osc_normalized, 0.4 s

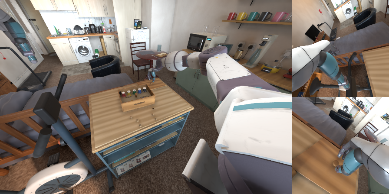R 778 -798 76, 0 0 -100, 96 -26 0, 36, tips 21 30 153, 34 86 154, 9 87 154. L 831 -41 491, 0 0 -100, -100 0 0, 119, tips 22 14 152, 30 -130 154, 6 -130 154. Camera 179 -62 620, 52 -56 -64, -73 -68 0

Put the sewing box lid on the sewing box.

[0.022, 0.015, -0.158, 0.000, 0.000, -0.014, 0.49, -0.001, 0.034, 0.000, 0.000, -0.017, 0.000, 0.000, -0.016, 0.000, 0.000, 0.000, 0.000, 0.000, 0.000, 0.000, -1.00, 0.000, 0.000, 0.000, 0.000, 0.000, 0.000, 0.000, 0.000, 0.000]
